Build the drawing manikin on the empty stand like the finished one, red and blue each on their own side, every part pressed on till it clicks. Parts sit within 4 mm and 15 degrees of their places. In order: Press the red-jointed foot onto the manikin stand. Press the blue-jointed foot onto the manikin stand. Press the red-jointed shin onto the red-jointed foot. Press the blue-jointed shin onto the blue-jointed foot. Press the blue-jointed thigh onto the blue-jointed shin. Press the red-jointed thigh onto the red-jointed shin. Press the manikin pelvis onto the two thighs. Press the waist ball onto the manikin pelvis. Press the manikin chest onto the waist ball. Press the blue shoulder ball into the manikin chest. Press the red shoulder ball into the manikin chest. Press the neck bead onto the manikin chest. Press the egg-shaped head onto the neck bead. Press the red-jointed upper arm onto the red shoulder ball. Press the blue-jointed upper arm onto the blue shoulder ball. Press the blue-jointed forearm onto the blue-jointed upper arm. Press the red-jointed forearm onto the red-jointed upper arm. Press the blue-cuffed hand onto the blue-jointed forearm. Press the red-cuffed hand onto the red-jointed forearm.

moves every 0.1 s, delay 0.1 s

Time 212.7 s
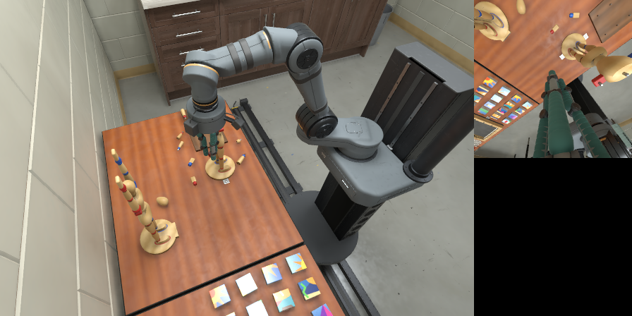C552 R482660387500600501462499592019e539586400

R513462543500501499500
R511472537499501500500
R508487528499501500500
R504499517
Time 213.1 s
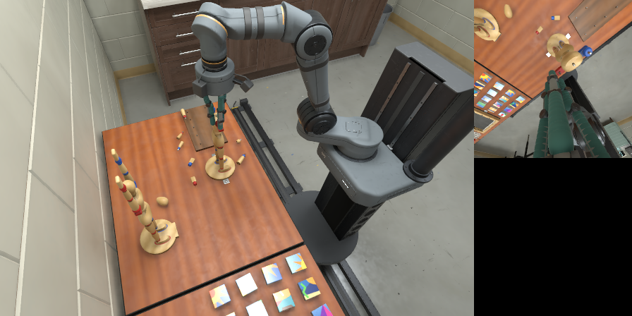C552 R487648402499600499463500593019e545584408

R501507507
R500508501
R500505500
hold
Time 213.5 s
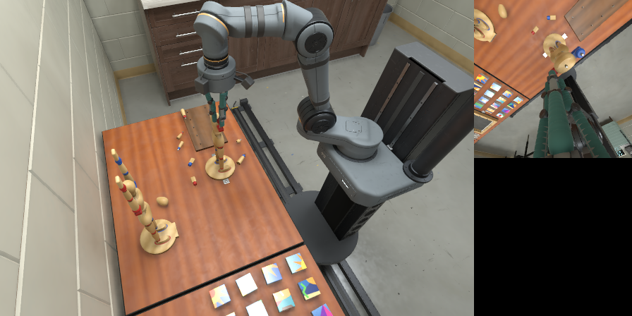C552 R487651404500600500463500593019e546584409

hold
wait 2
R500504500503500501500
R499508500505500501500
R499508499
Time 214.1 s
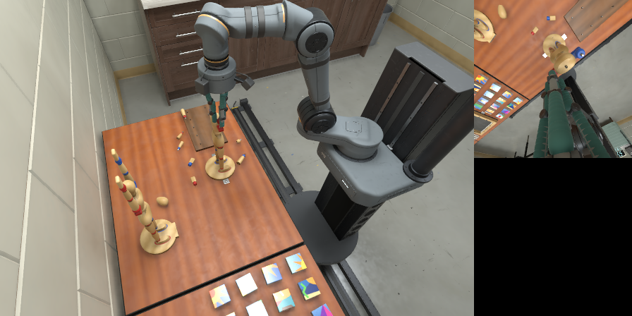C552 R487652404499600502463498593019e546584408

R500505500
R501503501
R500502501
R500502500
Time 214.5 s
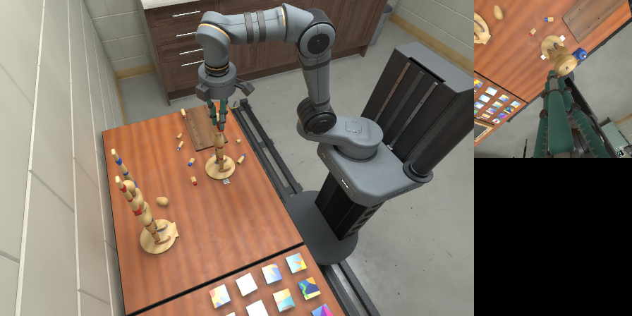C552 R487654404499600504463496593019e546584407

R500503500
hold
hold
hold
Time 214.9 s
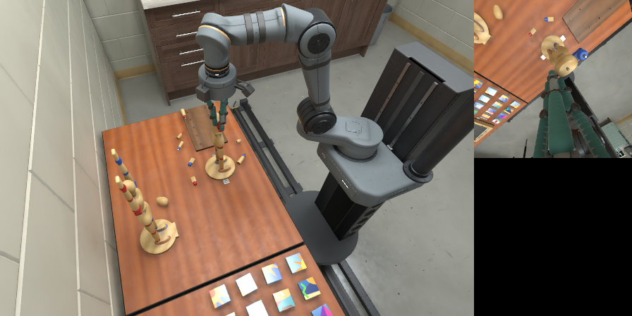C552 R487655404499600504463496593019e546584407

R499502500
R500504500
R500505501
R500505501
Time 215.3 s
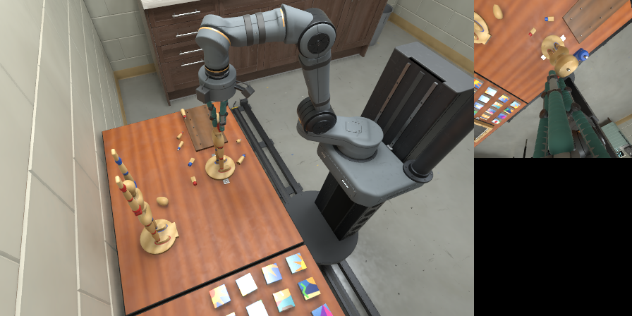C552 R487656404499600504463496593019e546584407

R500507501
R499508501
R499509501
R499511501501501499500
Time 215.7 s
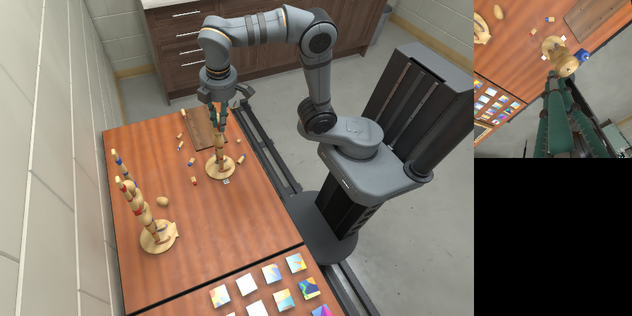C552 R487656404498600504463496593019e547584407

hold
hold
R499510502
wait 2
R499511502
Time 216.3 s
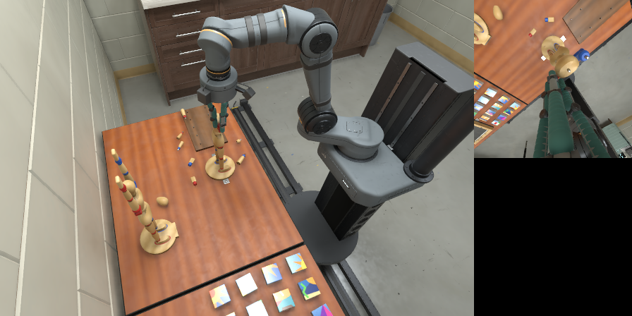C552 R487657404498600505463495593018e547584407

R499513502
R499513502500500498500
hold
hold
